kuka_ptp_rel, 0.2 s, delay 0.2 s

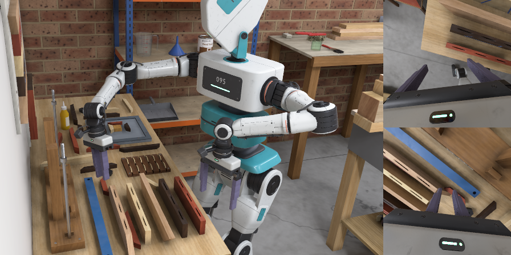R joints 87 28 -101 62 -78 73 28, 586 -178 90, -1 17 -99, 6 -98 -17, 34. L joints 108 56 -117 117 -87 75 -121, 400 250 138, 0 0 -100, 0 -100 0, 128. Torso joints 361. Base. Camera 1347 1035 957, -65 -64 -42, -72 69 6

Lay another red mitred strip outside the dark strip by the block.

R: PTP_REL {A1 0.27, A2 0.29, A3 -0.50, A4 1.37, A5 -1.90, A6 1.44, A7 -12.92}
